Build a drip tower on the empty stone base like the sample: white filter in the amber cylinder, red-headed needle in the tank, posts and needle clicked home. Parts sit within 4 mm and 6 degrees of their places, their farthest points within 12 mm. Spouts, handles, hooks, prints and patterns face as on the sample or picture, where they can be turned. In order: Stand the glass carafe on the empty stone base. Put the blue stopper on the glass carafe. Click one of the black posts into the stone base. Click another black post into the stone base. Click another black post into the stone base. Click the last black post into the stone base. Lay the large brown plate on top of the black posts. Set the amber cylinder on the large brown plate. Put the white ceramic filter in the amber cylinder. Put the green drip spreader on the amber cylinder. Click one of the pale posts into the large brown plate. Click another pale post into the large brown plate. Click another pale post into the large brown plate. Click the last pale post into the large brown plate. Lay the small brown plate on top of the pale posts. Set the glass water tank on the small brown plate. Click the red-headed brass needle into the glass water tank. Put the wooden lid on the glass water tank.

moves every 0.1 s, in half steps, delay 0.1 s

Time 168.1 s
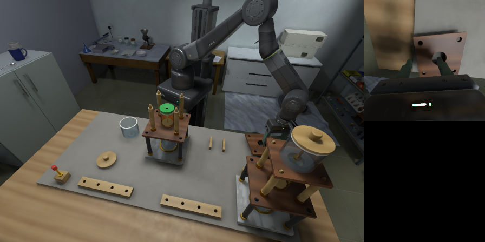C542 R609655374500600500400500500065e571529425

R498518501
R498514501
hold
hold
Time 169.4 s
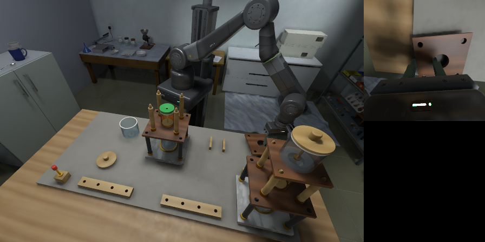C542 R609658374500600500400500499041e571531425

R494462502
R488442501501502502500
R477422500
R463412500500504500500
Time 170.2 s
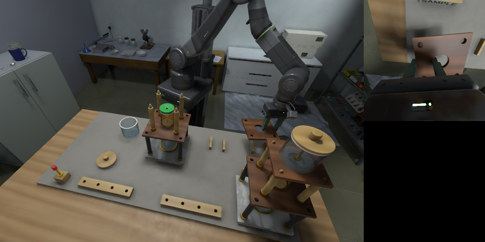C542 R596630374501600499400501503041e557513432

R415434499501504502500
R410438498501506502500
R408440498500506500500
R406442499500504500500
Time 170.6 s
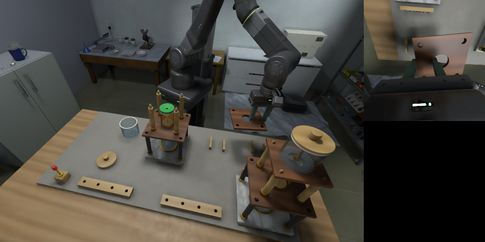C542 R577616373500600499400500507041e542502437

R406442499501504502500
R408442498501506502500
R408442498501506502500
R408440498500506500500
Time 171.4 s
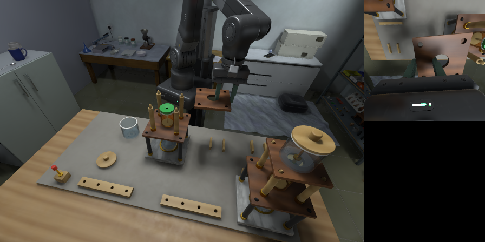C542 R535590372500600500401501514041e515490453

R406442499500504500500
R406444499500504500500
R404452499501504502500
R404462499499504502500
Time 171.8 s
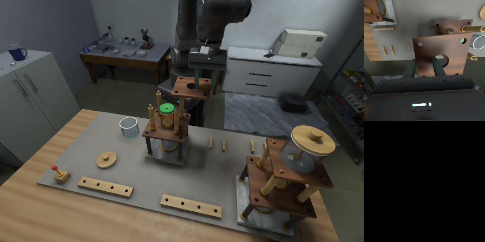C542 R515579372501600500402501517041e508488458

R413482499499504502500
R427504499
R446528498501502502500
R465548499500502500500
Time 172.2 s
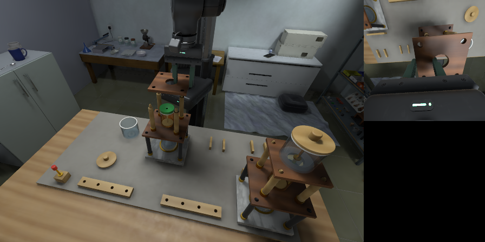C542 R500579371500600499402500520041e505488458

R480550501500502500500
R492540502
R497524503
hold
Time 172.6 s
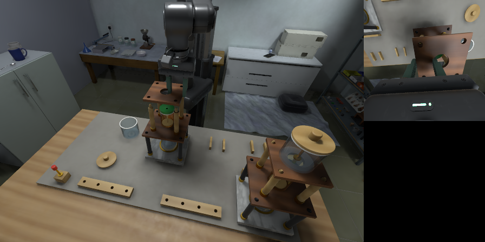C542 R497588371500600500402500520041e505489454

hold
hold
R500498500
R500500500
R501504502
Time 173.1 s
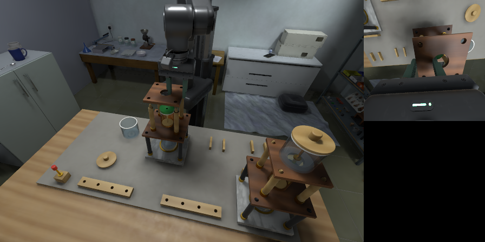C542 R497588371500600499402500520041e505489454

R502510501
R502520501
R501528502
R499526502
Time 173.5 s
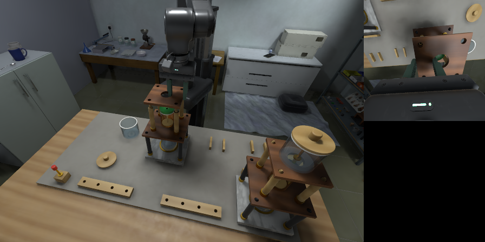C542 R497591371500600500402500520041e505489452

R499520502
R501516502
R499518502
R501522502
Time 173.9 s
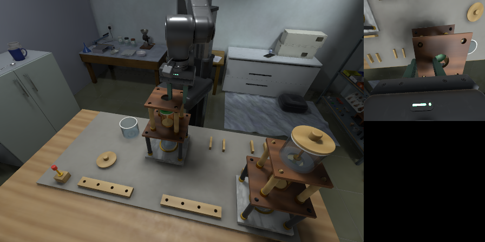C542 R497594371500600499402500521041e506489451

R501526502
R500528500
R503528503
hold
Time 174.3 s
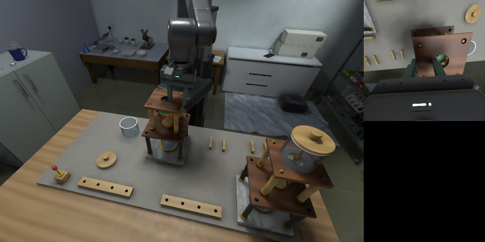C542 R497596371496600498402496521041e506490450

hold
R501514502
R501504504
R503502503
hold
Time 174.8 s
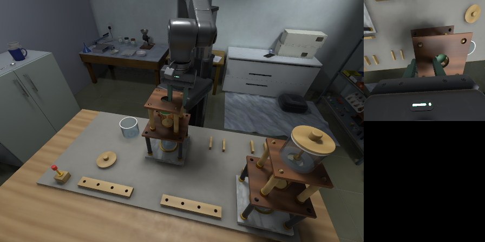C542 R497596371496600498402497521041e506490451

hold
R498500501500500500500
hold
hold
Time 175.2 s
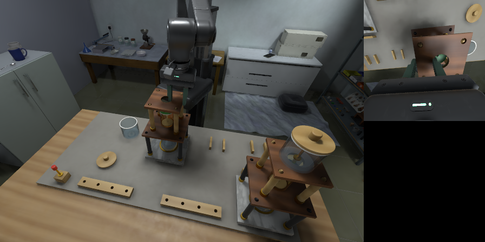C542 R497595371497600499402497521041e506490451

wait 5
R499500502500500500511
hold
hold
hold
hold
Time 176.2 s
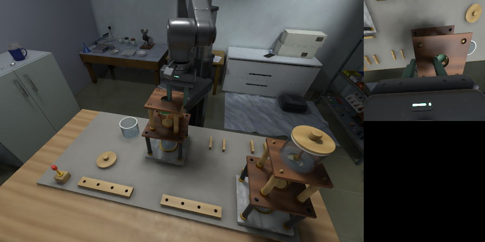C542 R497596371497600499402497521052e506490451

hold
R500496500
R501490502501500496500
R495482504502500493500
R474474503
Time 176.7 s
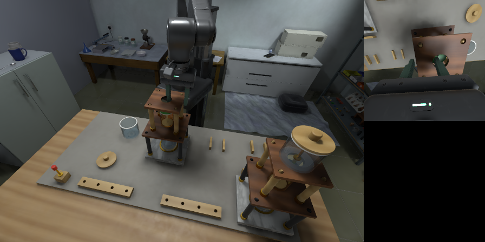C542 R497594371499600499402499521052e505489451

R452472499
R429476499
R415484499
R417494500
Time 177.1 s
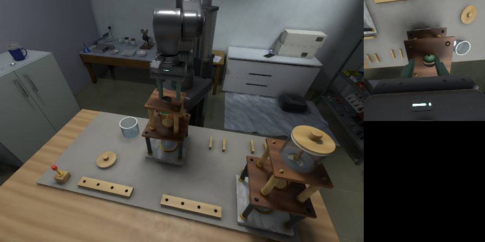C542 R485589371500600500402500521052e502489452

R434504500
R459512501
R479516500
R494510500
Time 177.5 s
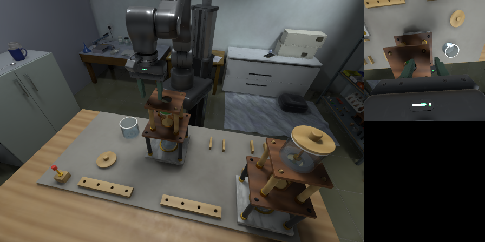C542 R474590370500600500402500521052e499490449

R499504502
hold
hold
R501498502
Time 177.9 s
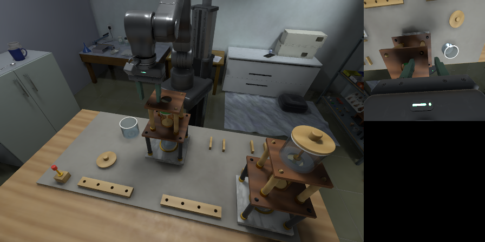C542 R473592370500600500402500521052e499490448

hold
hold
R503498503
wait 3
R499500502500500500460
R499500502500500500460
R501500502500500500460
hold
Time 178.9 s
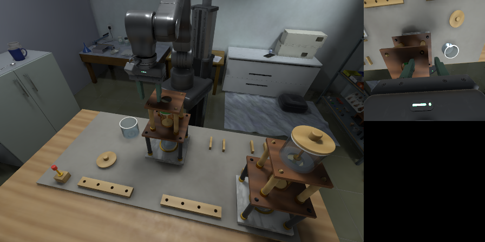C542 R473591370500600500402500521052e499490448

hold
R499498502500500500470
hold
hold
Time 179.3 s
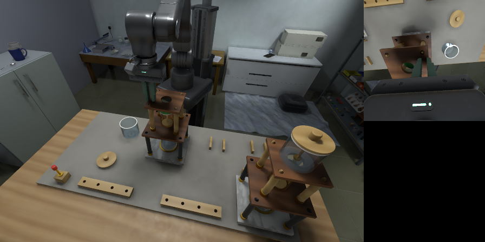C542 R473591370500600500402500521012e499490448

hold
hold
R501500502
R501504502
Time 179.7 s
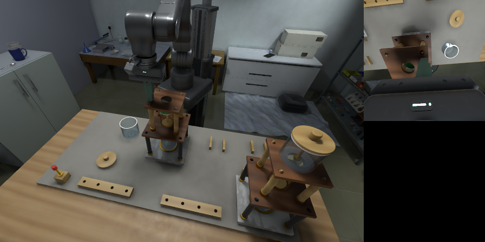C542 R473591370500600500402500521000e499490448

R501510502
R498512501
R498510501
R500514500
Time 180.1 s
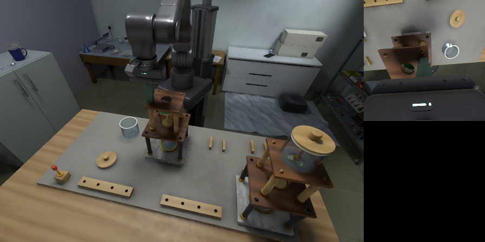C542 R473593370500600500402500521000e499490448

R501518502
R501522502
R501526502
R501530502
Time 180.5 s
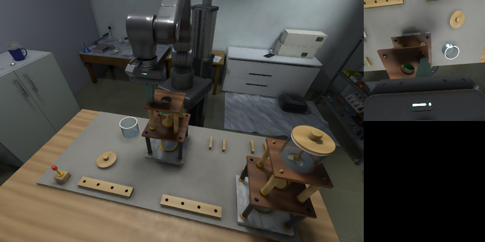C542 R473594370500600499402500521000e499490448

R501532502502500499500
R501536502
R500500500
hold
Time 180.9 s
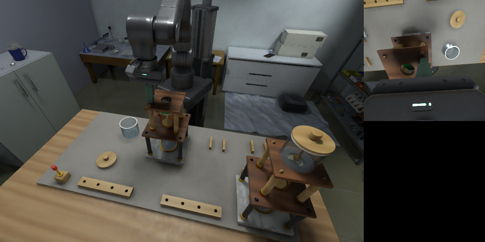C542 R473594370500600500402500521000e499491447

hold
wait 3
R499498502
R499496504
R501494502
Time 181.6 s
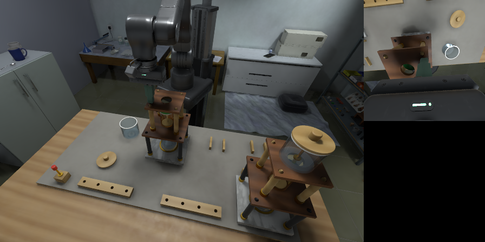C542 R473594370500600500402500521000e499491447

R501492502
hold
hold
hold
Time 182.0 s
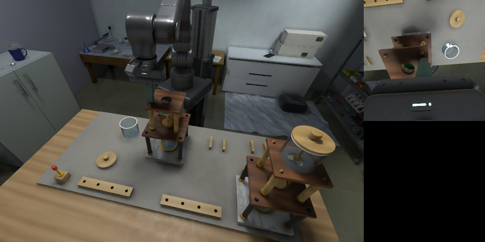C542 R473593370500600500402500521000e499490448

R499488502500500500540
R493478506500500500540
R480472516500500500540
R462472527500500500540
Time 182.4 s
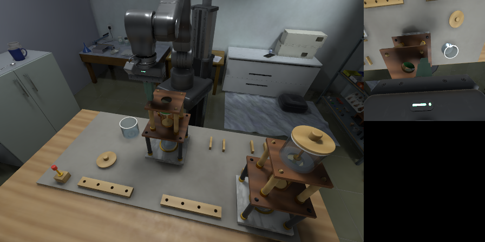C542 R472590371500600500402500521004e499490450

R442480539500500500540
R428494549500500500540
R421512553500500500540
R423526550500500500524
